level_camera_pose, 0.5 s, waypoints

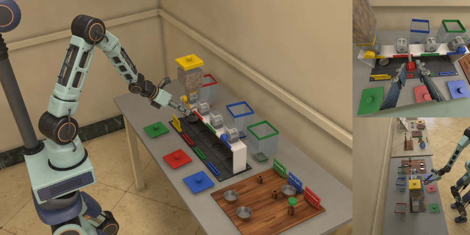R -41 983 1485, 67 71 24, 53 -21 -82, 29. Base. Camera 1945, -4 57 82, 100 8 0
R490746621567571524553479418029 B500500500

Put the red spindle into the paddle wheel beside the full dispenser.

R487755628569570519543481412019
